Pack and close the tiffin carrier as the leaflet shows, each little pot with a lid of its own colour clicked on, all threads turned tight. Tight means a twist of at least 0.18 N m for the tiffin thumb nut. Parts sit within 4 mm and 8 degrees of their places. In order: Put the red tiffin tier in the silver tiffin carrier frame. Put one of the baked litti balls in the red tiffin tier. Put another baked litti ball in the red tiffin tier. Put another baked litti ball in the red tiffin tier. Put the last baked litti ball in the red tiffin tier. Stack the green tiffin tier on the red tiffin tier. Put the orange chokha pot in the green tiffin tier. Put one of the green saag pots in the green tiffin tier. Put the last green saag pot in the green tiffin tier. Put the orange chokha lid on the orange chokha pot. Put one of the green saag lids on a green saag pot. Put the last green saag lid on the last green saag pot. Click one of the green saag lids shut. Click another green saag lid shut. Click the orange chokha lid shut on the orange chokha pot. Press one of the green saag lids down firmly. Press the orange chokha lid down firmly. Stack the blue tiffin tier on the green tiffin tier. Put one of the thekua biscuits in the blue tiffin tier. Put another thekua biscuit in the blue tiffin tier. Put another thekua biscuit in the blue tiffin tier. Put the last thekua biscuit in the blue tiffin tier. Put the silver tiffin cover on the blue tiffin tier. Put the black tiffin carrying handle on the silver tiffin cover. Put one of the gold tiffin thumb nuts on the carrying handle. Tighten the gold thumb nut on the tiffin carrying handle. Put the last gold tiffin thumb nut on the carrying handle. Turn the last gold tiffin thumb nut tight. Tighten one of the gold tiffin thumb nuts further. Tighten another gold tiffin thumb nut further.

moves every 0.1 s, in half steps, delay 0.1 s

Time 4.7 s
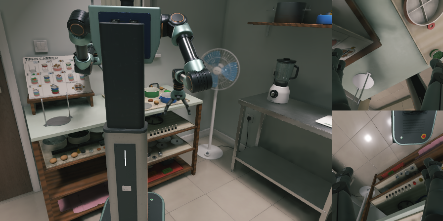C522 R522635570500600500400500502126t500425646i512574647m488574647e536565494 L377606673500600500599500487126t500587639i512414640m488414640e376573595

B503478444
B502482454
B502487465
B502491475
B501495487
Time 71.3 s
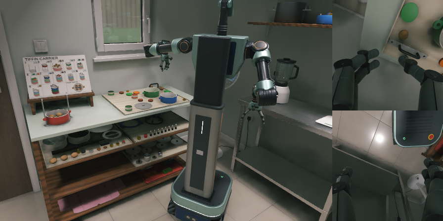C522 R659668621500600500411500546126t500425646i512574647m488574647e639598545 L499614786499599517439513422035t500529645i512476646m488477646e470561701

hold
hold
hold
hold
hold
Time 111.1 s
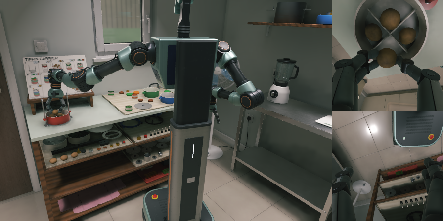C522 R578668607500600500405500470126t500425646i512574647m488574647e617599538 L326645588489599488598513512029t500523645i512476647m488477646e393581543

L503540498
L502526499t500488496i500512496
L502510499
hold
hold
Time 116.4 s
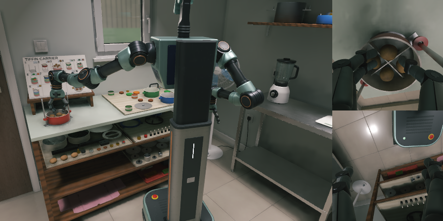C522 R578668607500600500405500470126t500425646i512574647m488574647e617599538 L324650603492600499598508516038t500529645i512474646m488473646e395582561

L502520496
L502510499
L502504499t500499501
hold
hold
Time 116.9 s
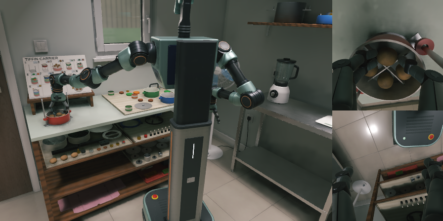C522 R578668606500600500405500470126t500425646i512574647m488574647e617599538 L324654603491600499598509516037t500528645i512474646m488473646e396583563

Lt500497501i500503501m500503501
Lt500496500i500504500m500504500
Lt500495500i500505500m500505500
Lt500495500i500505500m500505500
Lt500495500m500505500
Lt500497499i500502499m500502499
Lt500495498i500503498m500503498
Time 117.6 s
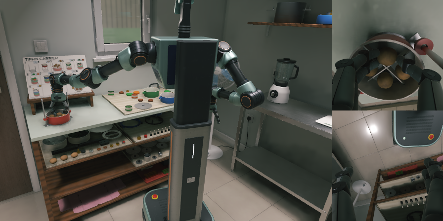C522 R578668607500600500405500470126t500425646i512574647m488574647e617599538 L324654603492600499598508516030t500525646i512478647m488478647e396583563

L499504503
L498504508t500493499i500505499m500505499
L499502510t500494499
L501502509
L500502507
hold
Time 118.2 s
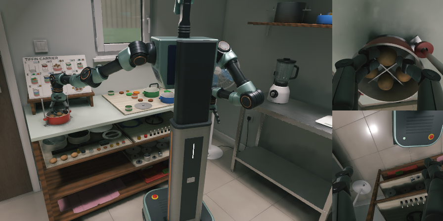C522 R578668607500600500405500470126t500425646i512574647m488574647e617599538 L324655605491600499598509516028t500523645i512478646m488478646e396582566

hold
hold
Lt500507500i500500501m500500501
Li500500501m500500501
Li500500499m500500499
Lt500507500i500499500
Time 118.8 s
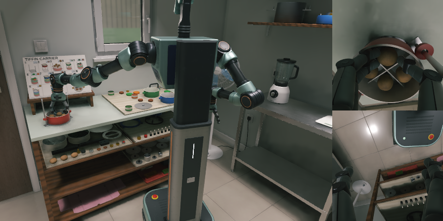C522 R578668606500600500405500470126t500425646i512574647m488574647e617599538 L323655605491600499598509516031t500527645i512480646m488478646e396582566

Lt500508500m500500499
Lt500508501
hold
Lt500497502
Lt500497502
Lt500497502
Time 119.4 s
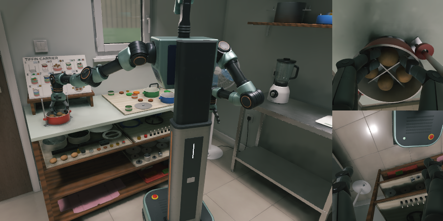C522 R578668606500600500405500470126t500425646i512574647m488574647e617599538 L324654605491600499598509516034t500530645i512479646m488478646e396581567

Lt500496501
hold
Lt500498500
L500502500t500500499
L500488500t500501498
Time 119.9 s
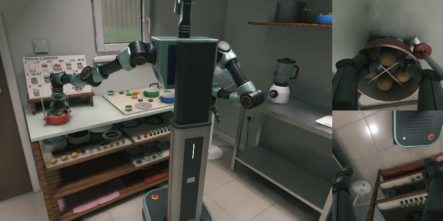C522 R578668606500600500405500470126t500425646i512574647m488574647e617599538 L324654605492600499598508516032t500527646i512479647m488478646e396582567

L499466498t500503497
L501440497t500502499
L503420498t500501501
L503404498
L503400498
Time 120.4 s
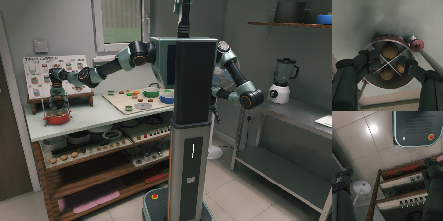C522 R578668607500600500405500470126t500425646i512574647m488574647e617599538 L323643605491600499598509516034t500529644i512479647m488478646e394581561

L502414499
L503436501
L503462501
hold
L502496499
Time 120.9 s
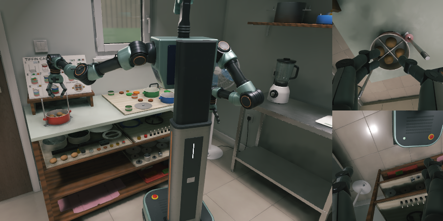C522 R578668607500600500405500470126t500425646i512574647m488574647e617599538 L324624605491600499598509516034t500529645i512479647m488478646e391576558

hold
L503498498500504500500t500499500i500495500m500495501
L500502493500520500500
L496508489498538501500
L492516484499558503500
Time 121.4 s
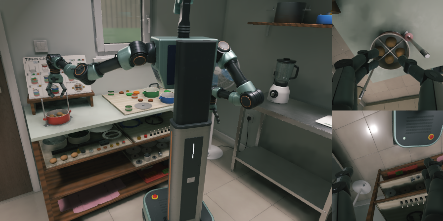C522 R578668607500600500405500470126t500425646i512574647m488574647e617599538 L323624605491600499599509509036t500528645i512475647m488475646e391576557

L490520480499576503500i500499500
L488520477499586503500
L488520477499588505500
L488520477497588507500
L489522478497590507500
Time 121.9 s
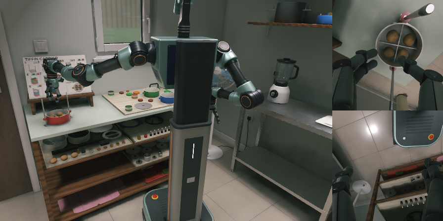C522 R578668607500600500405500470126t500425646i512574647m488574647e617599538 L320630600490599505582511443038t500528645i512474647m488473647e391576551

L488522479498588508500
L489520478498582508500
L492514484498564508500
L496510489500546507500
L499502494499524503500
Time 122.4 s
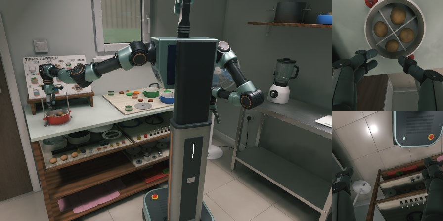C522 R578668606500600500405500470126t500425646i512574647m488574647e617599538 L316636595489599511519513403038t500528645i512473647m488473647e390575546

L501498497
hold
hold
L501516497498500501500
L501536497496500500500
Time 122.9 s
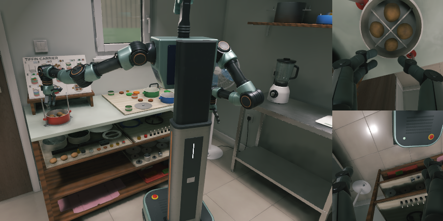C522 R578668607500600500405500470126t500425646i512574647m488574647e617599538 L316637594489599512508513401038t500528645i512473647m488473647e390575546

L501552497493498500500
L502558499
L503550501
L502536499
L502524499
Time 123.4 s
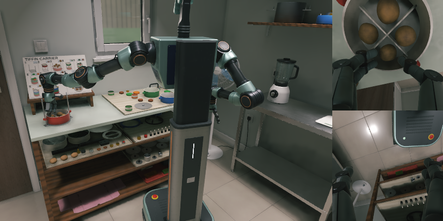C522 R578668607500600500405500470126t500425646i512574647m488574647e617599538 L316651594489599508509509401038t500528645i512473647m488473647e393579554

L502518499
L502510499
hold
Lt500501501
hold
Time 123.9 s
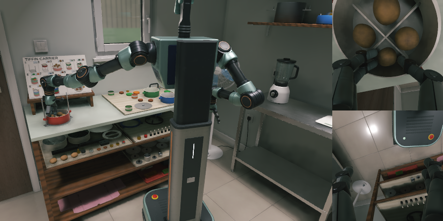C522 R578668607500600500405500470126t500425646i512574647m488574647e617599538 L316654594488599507509509401037t500527645i512473647m488473647e393579558

Lt500497501i500504500m500504500
Lt500496501i500505500m500505500
Lt500496500i500505500m500505500
Lt500495500i500505500m500505500
Lt500496499i500502499m500503499
Lt500495499i500504499m500504499
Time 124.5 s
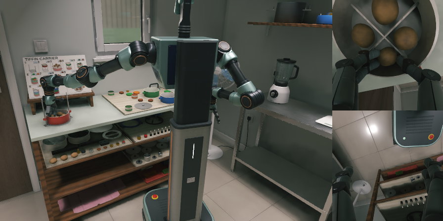C522 R578668606500600500405500470126t500425646i512574647m488574647e617599538 L316655593489599507509508401029t500524646i512478647m488478647e393580558

Lt500494498
L507502503m500504499
L508502505
L505502504
hold
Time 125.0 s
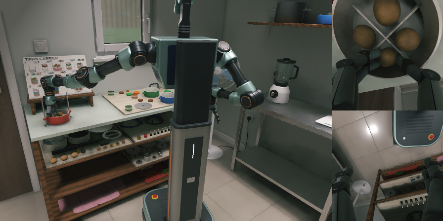C522 R578668606500600500405500470126t500425646i512574647m488574647e617599538 L316655594488599508509509401028t500523645i512479646m488478646e393580557

hold
L505502501
L507502503
hold
hold
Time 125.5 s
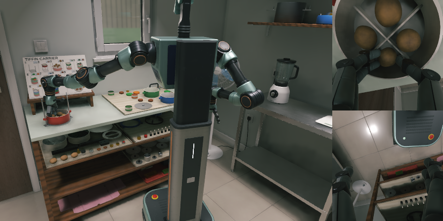C522 R578668606500600500405500470126t500425646i512574647m488574647e617599538 L316655594488599508509509401027t500523645i512479646m488478646e393581557

hold
Lt500507500i500501500m500501500
Li500501500m500501500
Li500499500m500500501
Lt500508500i500499500m500499500
Lm500499500
Lt500507501m500500499
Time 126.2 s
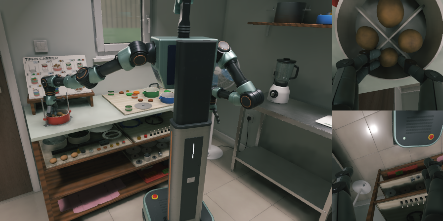C522 R578668607500600500405500470126t500425646i512574647m488574647e617599538 L316655595488599508509509401032t500528644i512479646m488478647e393581557

Lt500505502
Lt500502502
Lt500499502
Lt500498502
L503500498500500500500t500497501
hold
L503496498t500500499i500501500
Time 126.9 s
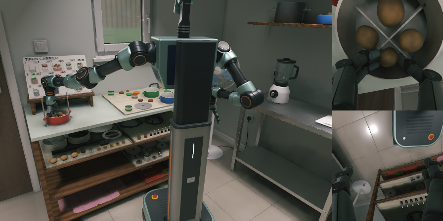C522 R578668607500600500405500470126t500425646i512574647m488574647e617599538 L316655595488599508509509401032t500527646i512479646m488478646e393581557

L503482498t500502498
L502464499t500503497
L502440499t500503499
L503424498
L503412498t500500501
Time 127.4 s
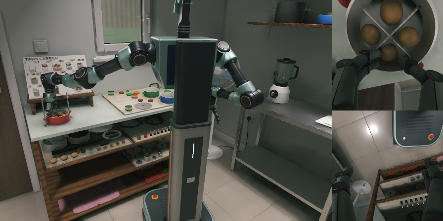C522 R578668607500600500405500470126t500425646i512574647m488574647e617599538 L316648595488599508509509401033t500529644i512479646m488477646e392580552

L502406499
L502418499t500499501
L503436501t500500501
L503464501
hold
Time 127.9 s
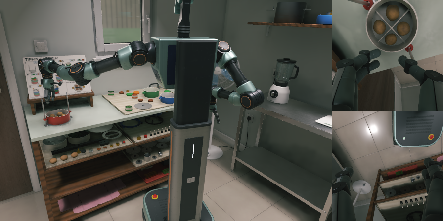C522 R578668606500600500405500470126t500425646i512574647m488574647e617599538 L316627595488599508509509401033t500529645i512479646m488478646e389572546

hold
hold
L522510501503498493500t500499500i500494500m500496501
L542524503504494488500
L559536504507490481500
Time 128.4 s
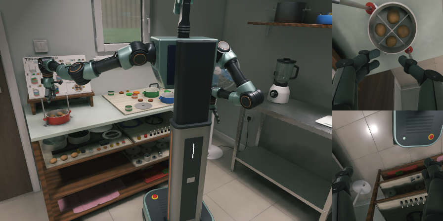C522 R578668607500600500405500470126t500425646i512574647m488574647e617599538 L319627595492599509511510401035t500529646i512477646m488476646e389572545

L569542505509488476500m500498500
L560536503506488480500
L544526504505492485500
L524512502504496491500
hold
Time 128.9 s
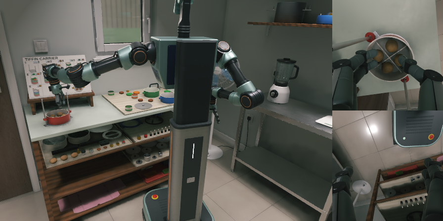C522 R578668606500600500405500470126t500425646i512574647m488574647e617599538 L334637597507599515522513403038t500528646i512474646m488473647e390573537

hold
hold
L503516498497504499500
L507538496493508500500
L508554498493508500500
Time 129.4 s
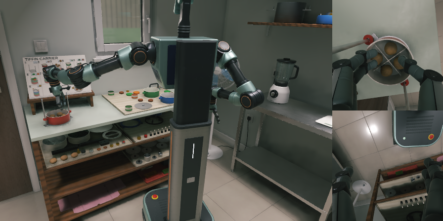C522 R578668606500600500405500470126t500425646i512574647m488574647e617599538 L334641596509599512519510402038t500528646i512474646m488473647e391577539

L506556499496506500500
L504548500
L502536499
L502526499
L502518499
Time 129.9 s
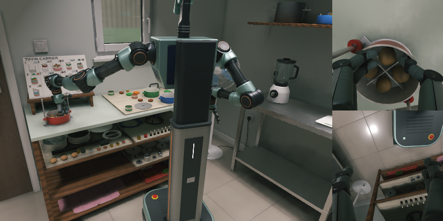C522 R578668607500600500405500470126t500425646i512574647m488574647e617599538 L335653596509599510516509402038t500528646i512474646m488473647e394582545

L502510499
hold
hold
Li500499501
L504506500t500497501i500503501m500504500
Lt500496500i500504500m500505500
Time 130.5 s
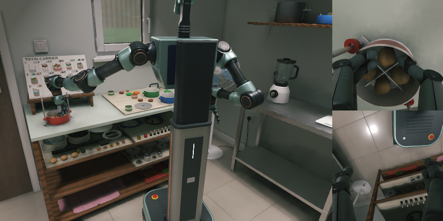C522 R578668606500600500405500470126t500425646i512574647m488574647e617599538 L335654596509599510516508402036t500527645i512474647m488473647e394583546

Lt500496500i500506500m500505500
Lt500495500i500505500m500505500
Lt500497499i500502499m500502499
Lt500495499i500504499m500504499
Lt500494498i500504498
L498500504t500492498i500506498m500506498
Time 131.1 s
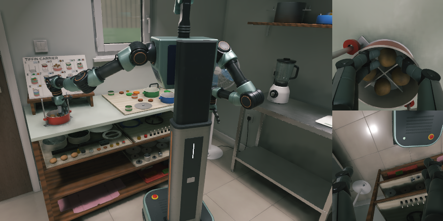C522 R578668607500600500405500470126t500425646i512574647m488574647e617599538 L335655596509599510516508402028t500523645i512479646m488478646e394584546

L494500506i500507498m500507498
L496500505t500491497
hold
hold
hold
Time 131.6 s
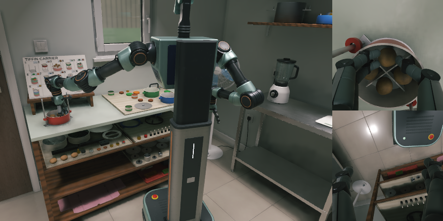C522 R578668607500600500405500470126t500425646i512574647m488574647e617599538 L334655597509599510516508402026t500522645i512479646m488479646e394584548

Lt500507500i500501500m500501500
Lm500501500
Lt500507500i500501500m500500501
Lt500507500i500499500m500499500
Lm500499500
L501500497t500505501i500499500
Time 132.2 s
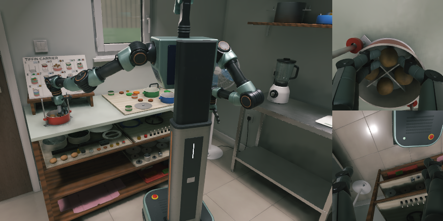C522 R578668607500600500405500470126t500425646i512574647m488574647e617599538 L334655597509599510516509402031t500528644i512480646m488479646e394584548

Lt500499501
Lt500497502
hold
Lt500498502
Lt500499501
Lt500501500
L502496499t500503499m500501500
L502480499t500505497
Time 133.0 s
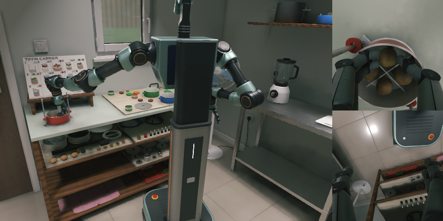C522 R578668607500600500405500470126t500425646i512574647m488574647e617599538 L334655597509599510517508402030t500525646i512479646m488478646e394584548

L502458499t500505497
L502430499t500502499
L502410499t500500501
L502394499t500499502
L504392500
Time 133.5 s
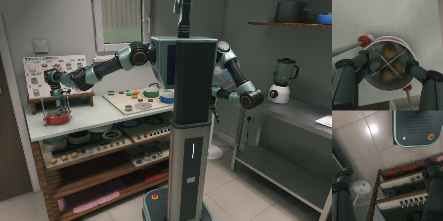C522 R578668607500600500405500470126t500425646i512574647m488574647e617599538 L334642597509599510517508402034t500530644i512479646m488479646e392578542

L503406498
L502426499
L503458501
hold
L502498499
